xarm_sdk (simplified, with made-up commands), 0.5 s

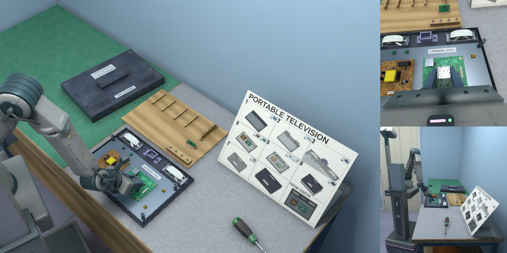R -142 -433 46, 17 -63 -76, -96 -27 1, 33. Base. Camera -960 -157 1286, 56 -35 -75, -53 -85 -1
arm.set_servo_cartesian([-142.0, -432.6, 45.8, 179.2, -40.4, -73.7])
arm.set_gripper_position(253)
base.move(0.0, 0.0, 0.0)

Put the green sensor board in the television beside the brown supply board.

arm.set_servo_cartesian([-143.0, -432.2, 56.6, 179.6, -40.1, -74.5])
arm.set_gripper_position(324)
